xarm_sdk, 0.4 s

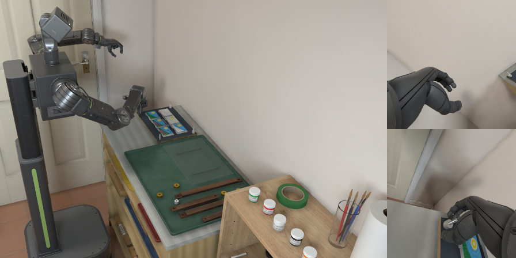R 518 186 866, 0 0 -100, 49 87 0, 31, tips 12 17 104, 20 62 105, 5 59 105, -9 34 50, -18 34 45. L 462 390 1156, 42 4 -91, -90 -8 -42, 28, tips 13 -19 104, 20 -59 105, 5 -60 106, -8 -34 56, -18 -33 50. Base. Camera -138 -1743 2000, 40 75 -52, 90 -44 6
right.set_servo_cartesian([518.4, 186.1, 865.9, -180.0, 0.0, 150.9])
right.set_gripper_position(328)
right.move_thumb(12.3, 16.7, 104.2)
right.move_index(19.9, 61.8, 105.3)
right.move_middle(4.8, 59.0, 105.0)
right.move_ring(-8.7, 34.2, 49.9)
right.move_little(-18.2, 33.8, 45.0)
left.set_servo_cartesian([461.7, 390.0, 1156.3, -155.2, 0.0, -84.9])
left.set_gripper_position(300)
left.move_thumb(12.7, -18.7, 104.1)
left.move_index(20.3, -59.5, 105.3)
left.move_middle(5.1, -60.0, 105.6)
left.move_ring(-8.1, -33.9, 55.5)
left.move_little(-17.7, -32.9, 49.8)
base.move(0.0, 0.0, 0.0)

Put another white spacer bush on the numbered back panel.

right.set_servo_cartesian([518.3, 186.2, 881.6, -180.0, 0.0, 150.9])
right.set_gripper_position(262)
right.move_thumb(12.6, 23.4, 103.7)
right.move_index(20.0, 59.0, 104.8)
right.move_middle(4.8, 56.9, 104.5)
right.move_ring(-8.7, 34.0, 54.5)
right.move_little(-17.8, 33.3, 49.5)
left.set_servo_cartesian([461.8, 389.7, 1156.5, -155.2, 0.0, -84.9])
left.move_thumb(12.7, -18.5, 104.1)
left.move_index(20.2, -59.1, 105.2)
left.move_middle(5.1, -60.0, 105.5)
left.move_ring(-8.1, -33.4, 55.0)
left.move_little(-17.5, -32.9, 49.8)
